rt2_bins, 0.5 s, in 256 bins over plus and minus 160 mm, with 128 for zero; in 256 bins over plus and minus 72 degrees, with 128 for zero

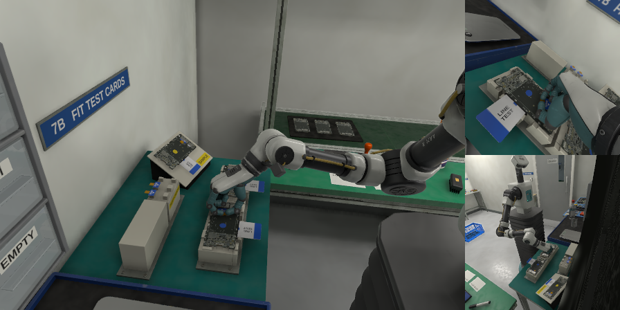R 440 -289 50, 8 22 -97, 93 34 15, 0, tips 18 35 107, 19 54 108, 7 44 69, -10 41 62, -22 40 56. Base. Camera 342 310 594, 11 -85 -51, -99 -16 4

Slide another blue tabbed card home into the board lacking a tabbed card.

0 128 123 126 136 130 130 254 128 128 128 128 128 128 128 128 128 128 128 128 128 128 128 128 128 128
